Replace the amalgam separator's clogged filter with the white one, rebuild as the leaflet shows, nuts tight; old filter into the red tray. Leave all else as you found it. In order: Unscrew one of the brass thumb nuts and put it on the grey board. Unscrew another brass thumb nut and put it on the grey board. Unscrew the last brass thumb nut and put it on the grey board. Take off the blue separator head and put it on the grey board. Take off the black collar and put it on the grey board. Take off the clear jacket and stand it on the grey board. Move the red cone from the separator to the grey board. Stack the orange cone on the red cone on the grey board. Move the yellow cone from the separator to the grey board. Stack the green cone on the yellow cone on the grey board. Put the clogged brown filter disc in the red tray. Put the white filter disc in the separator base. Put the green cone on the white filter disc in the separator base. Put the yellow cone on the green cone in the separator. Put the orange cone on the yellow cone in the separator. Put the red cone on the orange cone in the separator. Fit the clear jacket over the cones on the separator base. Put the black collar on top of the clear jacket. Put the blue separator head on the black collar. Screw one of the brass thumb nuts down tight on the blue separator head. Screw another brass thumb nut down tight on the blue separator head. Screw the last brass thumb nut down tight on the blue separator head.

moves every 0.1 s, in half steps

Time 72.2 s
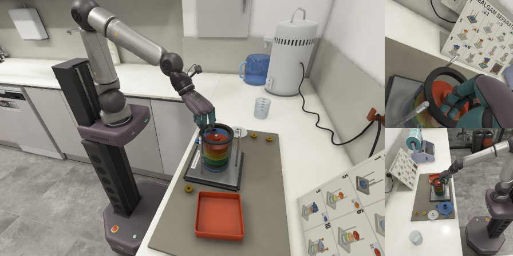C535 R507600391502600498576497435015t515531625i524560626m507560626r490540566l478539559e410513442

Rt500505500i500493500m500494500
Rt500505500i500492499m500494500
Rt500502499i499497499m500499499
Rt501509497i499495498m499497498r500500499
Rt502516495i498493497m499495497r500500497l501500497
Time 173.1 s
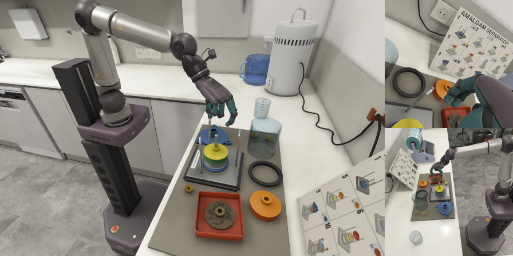C535 R519582380502600498577497437055t515511625i524582626m506582625r490541565l478539558e416515433

R564466404500480500500r500499501
R570492394500478500500
R573516394500478500500
R570530397499478499500
R567548404499478499500
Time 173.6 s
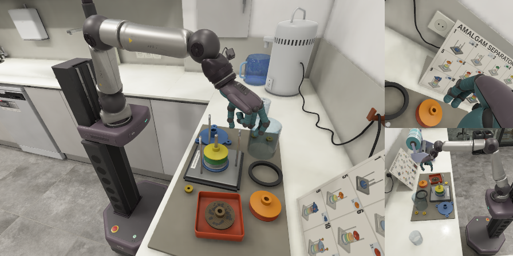C535 R535581358501600499587498450055t515511625i524582626m506582625r490540566l479539560e430526411

R561564410500480497500
R554584422500482497500
R546598434500486497500
R534610450499488499500
R525618463499492499500
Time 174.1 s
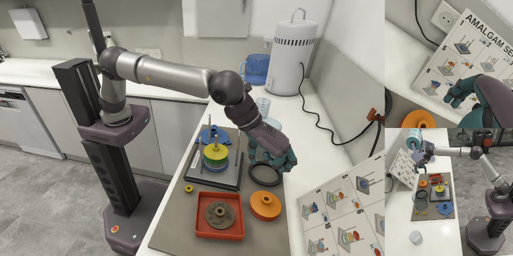C535 R547599340502600499592498462055t515511625i524582626m506582625r490540566l479539560e443544395

R516616476
R510608485499498499500
R504586493
R500562497500498500500
R497534500
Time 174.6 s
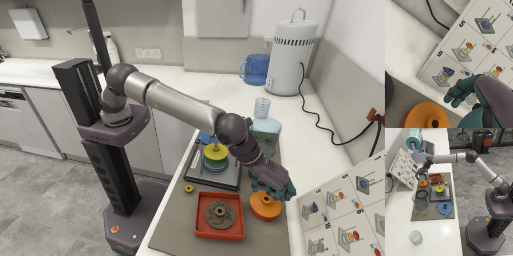C535 R549620337502600499593497464055t515511625i524582626m506582625r490540566l479539560e446554389

hold
hold
hold
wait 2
R499498504
hold
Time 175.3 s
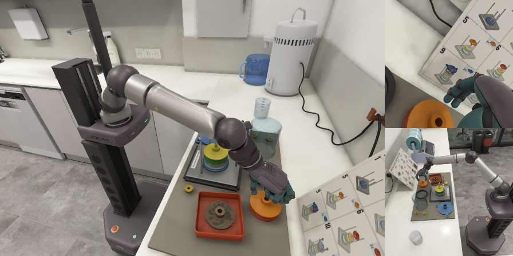C535 R549623337502600499594498465055t515511625i524582626m506582625r490540566l479539560e447554389

R499498504
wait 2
R499508501t500505500i500495500m500495500
R499516501
R499522501t500505500i500495500m500495500
R499520501t500504500i500495500m500495500
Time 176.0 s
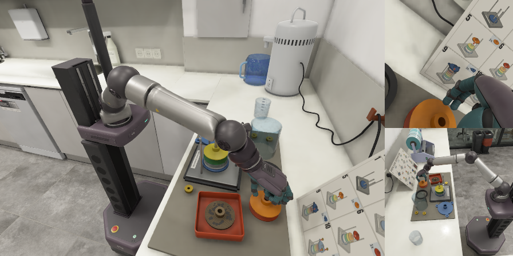C535 R549625337502600499594498465047t515515625i523577626m506578625r490540566l479539560e447555388

R499518501t500504500i500495500m500495500
R499516501t500504500i500495500m500495500
Rt500505500i500494500m500495500
Rt500505500i500494500m500495500
Rt500505500i500494500m500495500
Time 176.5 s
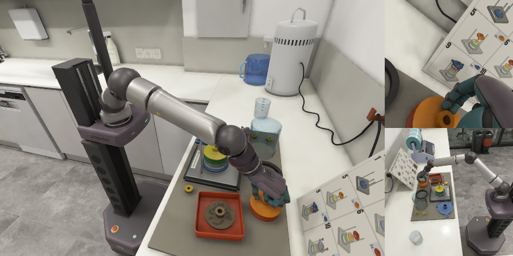C535 R550629337502600499594498465031t515522625i523568626m506569625r490540566l479539560e447556388

Rt500505500i500494500m500495500
Rt500506500i500494500m500495500
Rt500506500i500494500m500495500
Rt500501499i500499499m500498500
Rt500506498i499497499m500499499l500500499
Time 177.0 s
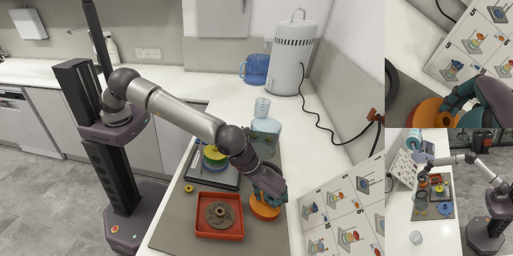C535 R550629337502600499594498465022t515526625i524563626m506564626r490540566l479539560e447556388

Rt501511497i499495498m500497498r500501498l500500498
Rt501515497i499493498m500495498r500500497l500500497
Rt501513497r500500497
R499492501r500500497l501501497
R499478501i499493498r500500497e496498499
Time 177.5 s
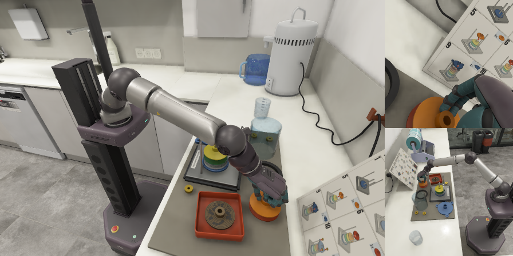C535 R550629337502600499594498465020t515528625i524563626m507564625r490540562l479540556e447556388

R497458503r500500497l501501498e493492502
R495430503r500500497l500500498
R493404507500502500500
R490380515r500501497l500500498
R484370524500504500500
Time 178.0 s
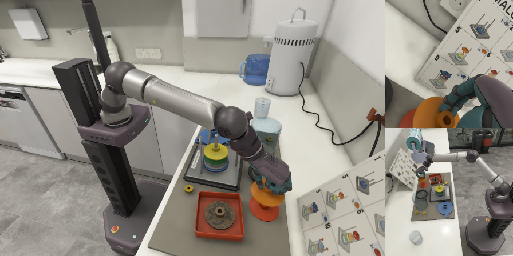C535 R549613338502600499593497464020t515528624i524563626m507564625r490540558l479540553e445551391

R475368534500508500500
R467372546500510500500t502512497r499501499l500501499
R455382562500514500500
R445396577500516500500
R434414589500518500500t501512497r500502499l500501499
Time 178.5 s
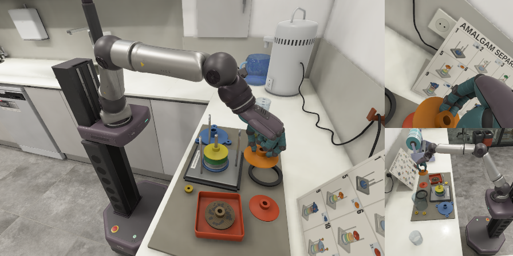C535 R542587348503600499590497457020t516528625i524563626m507564625r490542557l478541551e437534403

R428432599500520500500
R423454605501522501500
R420472611501524501500
R420498611501524501500
R423520605499522501500
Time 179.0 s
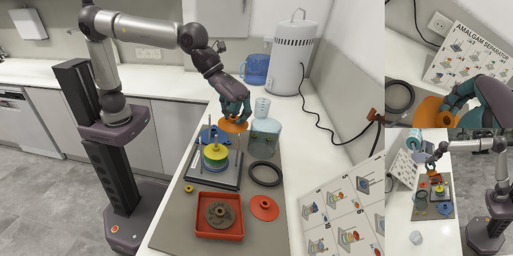C535 R525577371503600498581497442020t516528625i524563626m507564625r490543556l478542551e421517426

R438556582499518501500
R458580556501512501500
R479584527501506501500
R491566510
R496538502
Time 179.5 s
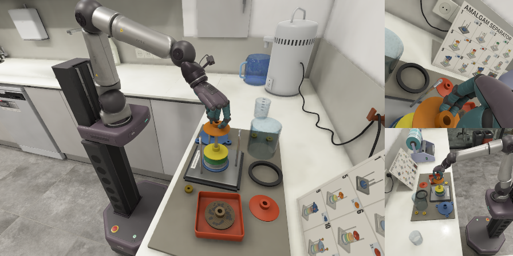C535 R517591383502600498576497435020t516528625i524563626m507564625r490543556l478542551e416514435

R497516500
hold
hold
R497498500
hold
hold
R496498499
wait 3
R499512499
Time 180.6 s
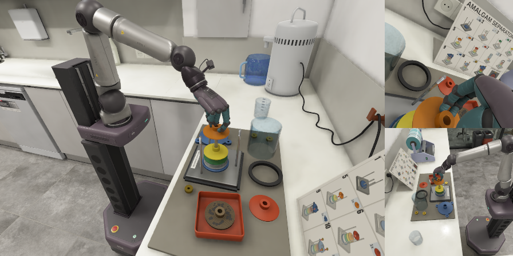C535 R516594383502600498576497435020t516528625i524563626m507564625r490543556l478542551e416514435

R500522500e503502487
R500528500
R497528500
R497536500
R496548502
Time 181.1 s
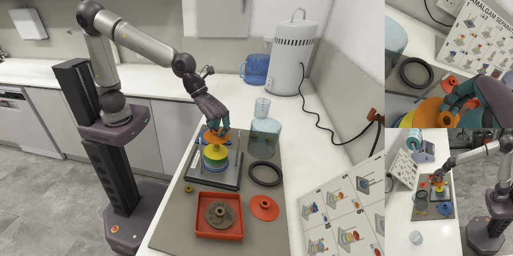C535 R517599383502600498576497435020t516528625i524563626m507564625r490543556l478542551e418515433

R497554500
R497552500
R497540500
R496528502
R497514500
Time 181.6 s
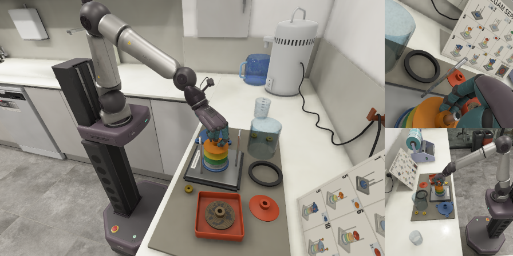C535 R517609383502600498576498435020t516528625i524563626m507564625r490543556l478542551e421516431

hold
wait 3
Rt501509498i499494498
R497498500t500503499i500498499m500498499
Rt500499500i500501500m500501500
R497494500t500497500i500504500m500504500
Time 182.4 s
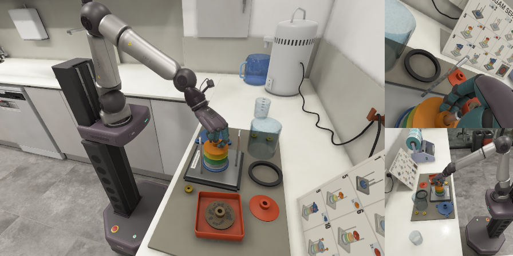C535 R517611383502600498576497435023t515526625i525564626m507565625r490543556l478542551e422516430

R497476500t500496500i500505500m500506500
R497454500t500484500i500519500m500516500r500498504l500498503
R497428500t500487500i499517500m500515500r500499503l500499503
R499412499i499511500r500498507l501498506
R505394491500498500500r500499504l501499504
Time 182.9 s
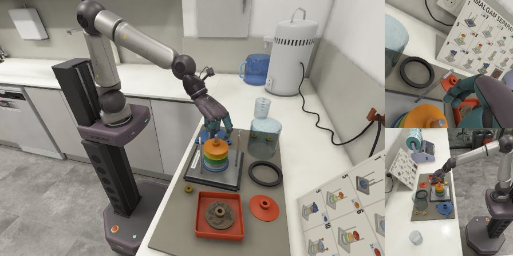C535 R517598383502600498576497435055t515512625i524582626m507582625r490541561l478540556e418515433

R514388475500496500500r500500504l500500503
R535404448500488500500r500500502l500500502
R554434422500484500500r500500502
R568470403501478499500r500500502
R573498394501478499500r500500502l501500501e562554389
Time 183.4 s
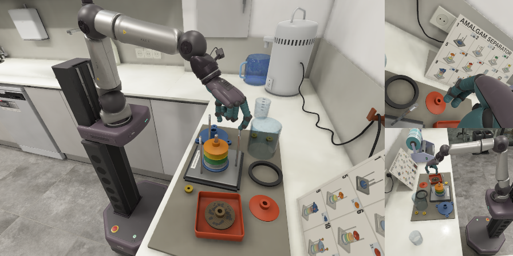C535 R527582369502600498583498444056t515511625i524582626m507583625r490541565l478540558e422518425

R572520392501476499500r500499501
R569536395500478500500
R565554403499480499500l500499501
R562570413499482499500
R552590426499484499500
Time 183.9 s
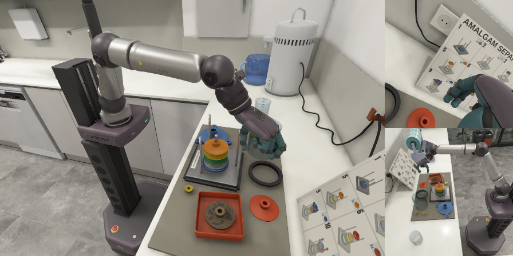C535 R542593347502600499590498457056t515511625i524582626m507583625r490540566l479539560e437535402

R543604439499486499500
R533616454499488499500
R525620466
R516618476500496497500
R508610485500498497500
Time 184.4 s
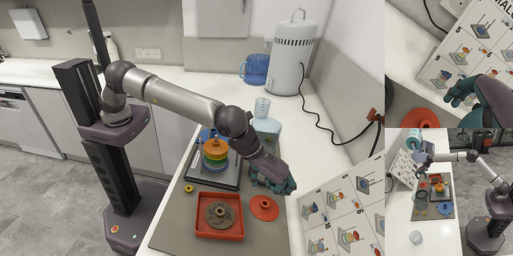C535 R549618338502600499593498464056t515511625i524582626m507583625r490540566l479539560e445551390

R502588494
R500564500
R499534501
R499514501
hold
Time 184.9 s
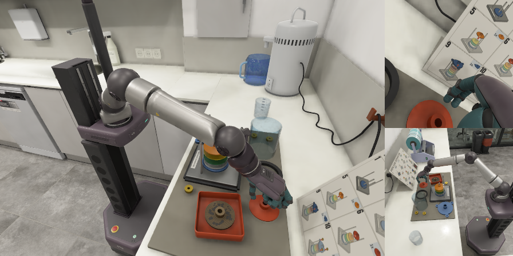C535 R549630337503600499593497464056t515511625i524582626m507583625r490540566l479539560e447556387

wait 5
R499498504
hold
hold
hold
R499506501t500505500i500496500m500495500
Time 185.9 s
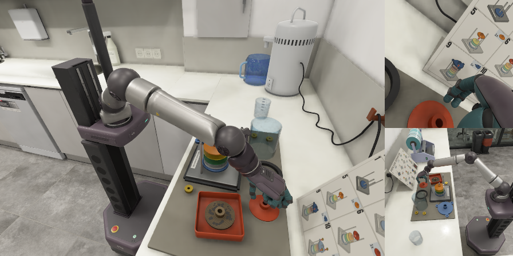C535 R550630337503600499593497464056t515511625i524582626m507582625r490540566l479539560e447556388

R499516501499498501500
R499522501t500505500i500495500m500495500
R499520501t500504500i500495500m500495500
R499516501t500504500i500494500m500495500
R497514503t500504500i500494500m500495500
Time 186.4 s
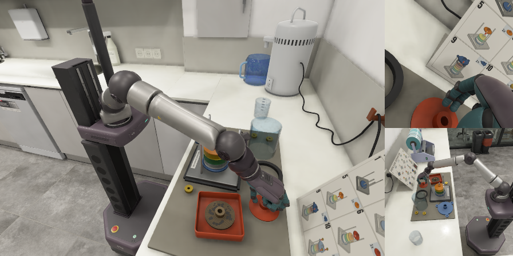C535 R550634337502600499594497465040t515519625i524573626m507574625r490540566l479539560e448558387

R497510503t500504500i500494500m500495500
Rt500505500i500494500m500495500
Rt499505500i500493500m500495500
Rt499505500i500493500m500495500
Rt500505500i500493500m500495500
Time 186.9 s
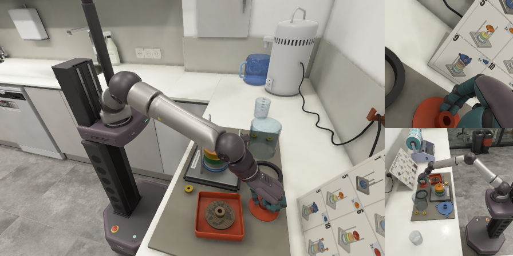C535 R550635337502600499594498465024t515525625i524564626m507566625r490540566l479539560e448558387

Rt500506500i500493500m500495500
Rt500501499i500499499m500495500
Rt500504499i499496499m500499500
Rt501509498i499494498m500498499l500500499
Rt502514497i499492498m499497498r500500497l501500497
R497496500t502512497i499493498
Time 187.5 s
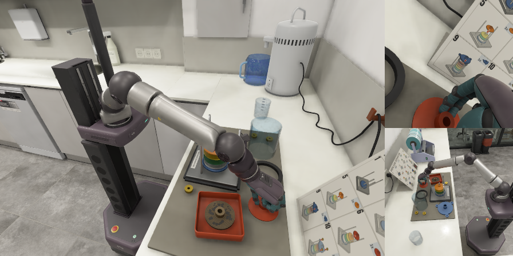C535 R550635337502600499594498465021t515526625i524561626m506563625r490540565l479539559e448558387

R499492501r500500497l501501497
R499478501t501511498m500497499r500500497l501501497
R499462501
R497434503r500500497l500500498e492482506
R497412503i498492498r500500497l500500498
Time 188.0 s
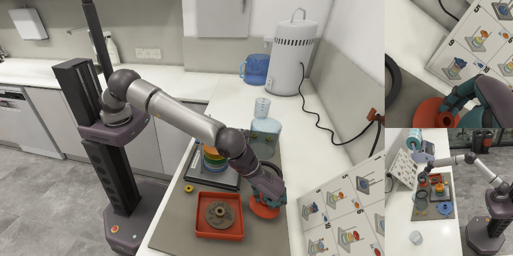C535 R550631337502600499594498465020t514527625i525561626m506563625r490540561l479540555e447556388

R495388506500502500500t501512497m500496498l500500498
R491376510r500501498l500501498
R487368521500504500500t502512497
R479370530500506500500r500501499
R470376540500508500500r499501499l500501499
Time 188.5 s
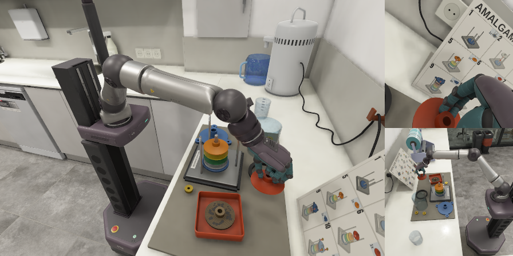C535 R548604340502600499593497463020t514527625i524561626m506563625r490541557l479541552e444546393

R462382552500512500500t502513497
R450394565500514500500
R442408577500518500500i498491497r500502499
R433428590501520501500
R429444598501520501500m500495499e430424588
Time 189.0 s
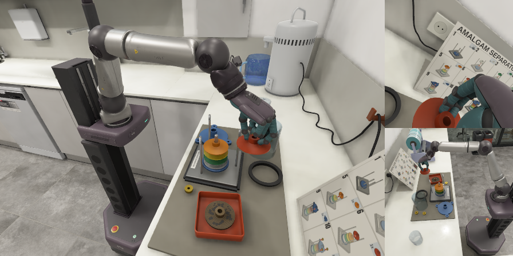C535 R537581354503600498588497453020t514527625i524561626m506563625r490543556l478541551e432528408

R424462604501522501500i499491497e428432596
R423478605500522500500e428440602
R424504604500522500500
R429530598500520500500
R445562574501516501500
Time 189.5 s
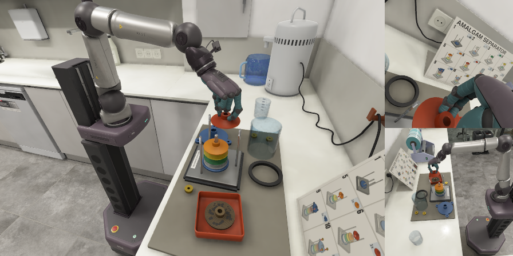C535 R523578375503600498580497440020t515527625i525561626m506562625r490543556l478541551e417515430

R463582547501510501500
R481580521501506501500
R492562509
R496534502
hold
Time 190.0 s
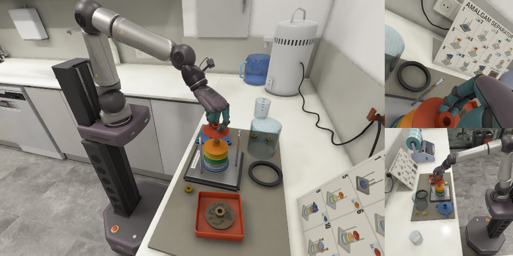C535 R517593383502600498576498435020t515527625i525561626m506562625r490543556l478541551e416514434

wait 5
R499500499
hold
hold
hold
R497510500
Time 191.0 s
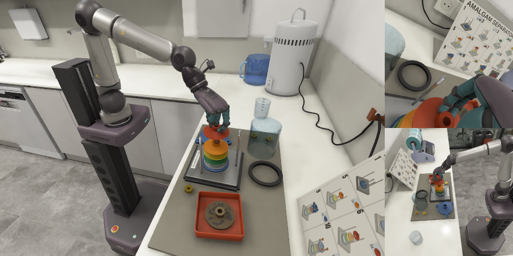C535 R517594383502600498576498435020t515527625i525561626m506562625r490543556l478541551e416514434

R500520500
R500526500
R499526499
R496530499
R497536500
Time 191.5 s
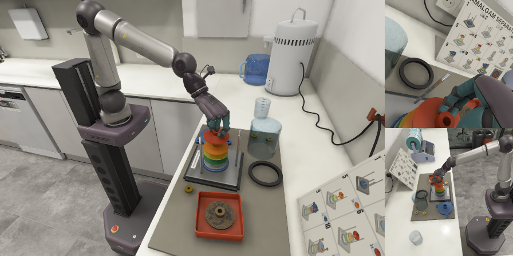C535 R517599383502600498576498435020t515527625i525561626m506562625r490543556l478541551e418515432

R497534500
R497526500
R497514500
R497504500
hold
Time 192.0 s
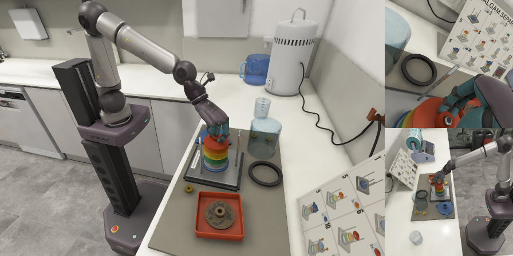C535 R517605383502600498576498435020t515527625i525561626m506562625r490543556l478541551e420516431

hold
Rt501507499i499496499m500498499
R497498500t499500500i500499500m500499500
Rt500498500i500502500m500502500
R497494500t500496500i500504500m500505500
R497478500t501491499i500514499m500511500r500499502l500499501
R499456501t501491499i499516499m500512500r500500504l501497503
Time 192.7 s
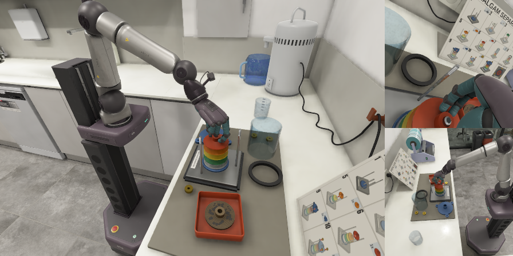C535 R517604383502600499576498435031t514521625i525567626m506568625r490543556l478541551e419515432

R501426501t501496500i499510500m500508500r500499503l501498505
R507404504i499503500r500498506l500499503
R529396512500502500500l500500502
R557402524t500501500r500501503l500500502
R584426535500504500500r500500502e547514475
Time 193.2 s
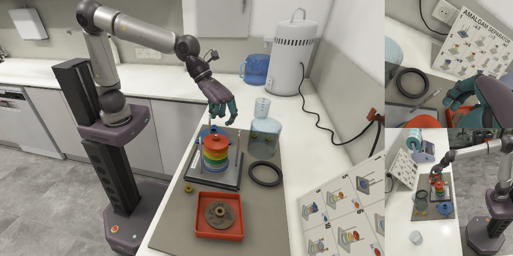C535 R522585385502600498575497434044t515517625i524576626m506576626r490541564l478539556e418515434

R603448541500506500500r500500502l501500502
R613472544500508500500
R617488546500508500500l500500502
R616508547500508500500
R613524547500508500500r500499501
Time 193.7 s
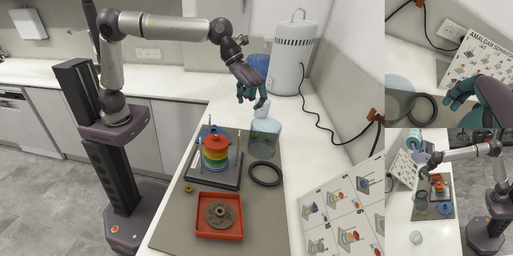C535 R544578393501600499572498431044t515517625i524576626m506576626r490541566l479539559e436522428

R602548542500506500500
R589570536500506500500
R565588526
R541592517
R519578509
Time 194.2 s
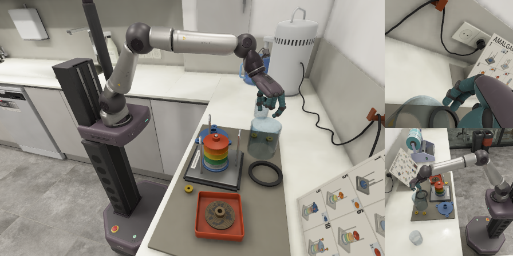C535 R565594401500600499569499427044t515517625i524576626m506576626r490540566l478539559e455532428

R504558504e517514493
R500532500e507510493
hold
R499502499
hold
hold
